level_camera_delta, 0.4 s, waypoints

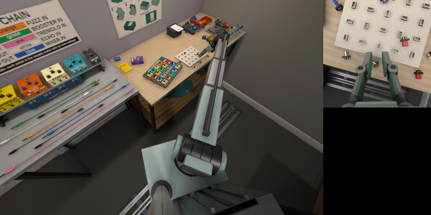R 355 713 948, -43 87 25, 50 0 87, 19. Base. Camera 790, 0 87 49, 100 0 0

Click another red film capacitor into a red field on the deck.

R601517561525498542500 B500500500
